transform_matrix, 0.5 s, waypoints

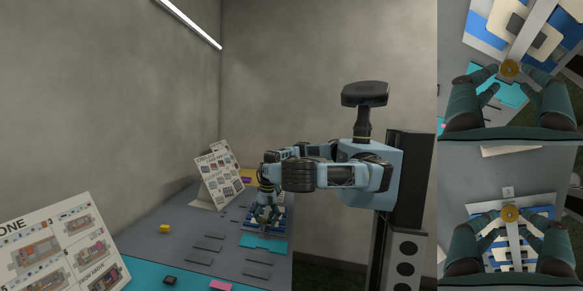R 409 -182 63, 0 0 -100, -99 15 0, 36, tips 18 -26 131, 19 26 131, -19 25 131, -19 -26 131. L 406 107 62, 0 0 -100, -89 -45 0, 35, tips 19 26 131, 19 -26 131, -19 -26 131, -19 26 131. Base. Camera 336 1069 521, 28 -95 -15, -96 -28 2
right matrix: -0.149 -0.989 -0.001 0.409 -0.989 0.149 -0.001 -0.182 0.001 0.001 -1.000 0.063; gripper: 0.036; thumb: 0.018 -0.026 0.131; index: 0.019 0.026 0.131; middle: -0.019 0.025 0.131; ring: -0.019 -0.026 0.131
left matrix: 0.452 -0.892 -0.001 0.406 -0.892 -0.452 0.002 0.107 -0.002 0.000 -1.000 0.062; gripper: 0.035; thumb: 0.019 0.026 0.131; index: 0.019 -0.026 0.131; middle: -0.019 -0.026 0.131; ring: -0.019 0.026 0.131
base: 0.000 0.000 0.000

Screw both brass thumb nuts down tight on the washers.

right matrix: 0.733 -0.680 0.000 0.393 -0.680 -0.733 0.000 -0.187 0.000 0.000 -1.000 0.063; gripper: 0.024; thumb: 0.019 -0.021 0.131; index: 0.019 0.019 0.131; middle: -0.019 0.020 0.131; ring: -0.019 -0.018 0.131
left matrix: 0.992 -0.125 -0.004 0.396 -0.125 -0.992 0.000 0.093 -0.004 0.000 -1.000 0.061; gripper: 0.022; thumb: 0.019 0.017 0.131; index: 0.019 -0.021 0.131; middle: -0.019 -0.019 0.131; ring: -0.019 0.018 0.131
